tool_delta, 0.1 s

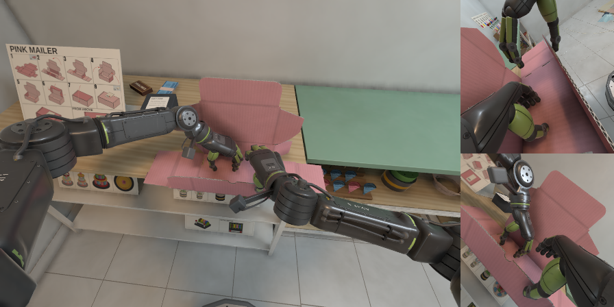R 64 484 365, -9 91 41, -20 -42 89, 77, tips 13 -2 124, 21 90 125, 4 91 125, -13 91 122, -28 93 108. L -18 555 438, 1 100 0, -100 1 -5, 48, tips 16 -15 124, 21 -78 125, 4 -78 125, -12 -79 122, -28 -81 109. Base. Head 7 48. Camera 572, 0 74 67, 100 0 0

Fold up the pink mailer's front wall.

R490528516503499504483t502512501i500500500m500500500r500500500l500500500 L502502514500500500498t498495501i500495500m500500501r500500500l500500500 B500500500
